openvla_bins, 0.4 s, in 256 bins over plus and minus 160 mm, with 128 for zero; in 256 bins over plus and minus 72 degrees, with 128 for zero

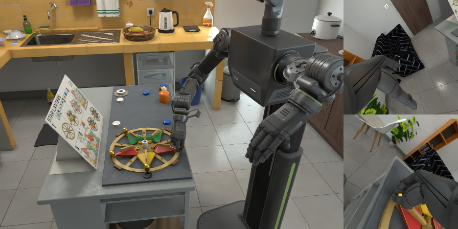R 35 147 1270, -10 85 52, -7 52 -85, 6, tips 17 29 103, 19 44 104, 2 51 105, -9 36 47, -18 35 43. L 216 79 641, 1 85 52, 93 -19 31, 81, tips 13 10 103, 18 -89 104, 3 -90 105, -11 -90 102, -24 -88 86. Base. Camera 830, 0 -85 -52

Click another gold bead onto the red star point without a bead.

129 133 131 128 128 128 0 129 129 128 127 126 128 128 128 130 128 128 128 128 128 128 129 129 128 128 128 128 255 128 128 128 128 128 128 128 128 128 128 128 128 128 128 128 128 128 128
